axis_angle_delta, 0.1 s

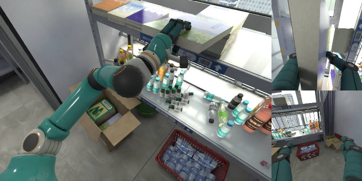R 331 -387 767, 91 41 -7, 40 -91 -8, 126, tips 0 -75 146, 12 74 147, -12 74 147. L 642 296 1280, 82 55 16, 14 8 -99, 19, tips 0 32 145, 12 -5 146, -12 -4 146. Base. Camera 413 -69 1477, 15 65 -74, 97 -25 -2

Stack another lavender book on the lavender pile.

right position: 0.0 0.0 0.0
left position: 0.0 0.1 0.9; rotation: 0.38 -0.72 0.58 1.7; gripper: 0.4; thumb: 0.0 -2.9 -0.9; index: 0.0 2.1 -1.3; middle: 0.0 2.0 -1.2
